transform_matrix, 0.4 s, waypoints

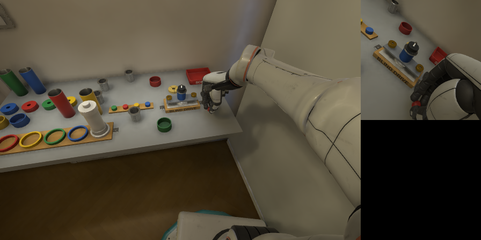R 535 94 73, 1 0 -100, 91 41 1, 6, tips 22 49 177, 34 76 178, 9 77 178, -14 59 82, -31 58 74. Base. Camera 19 164 556, 66 7 -74, 10 -100 0
matrix: -0.406 0.914 0.010 0.535 0.914 0.406 0.002 0.094 -0.002 0.010 -1.000 0.073; gripper: 0.006; thumb: 0.022 0.049 0.177; index: 0.034 0.076 0.178; middle: 0.009 0.077 0.178; ring: -0.014 0.059 0.082; little: -0.031 0.058 0.074
base: 0.000 0.000 0.000

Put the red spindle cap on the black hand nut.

matrix: -0.407 0.913 0.008 0.572 0.913 0.407 0.003 0.157 0.000 0.008 -1.000 0.134; gripper: 0.000; thumb: 0.023 0.062 0.173; index: 0.032 0.069 0.175; middle: 0.008 0.070 0.175; ring: -0.014 0.061 0.079; little: -0.031 0.060 0.073
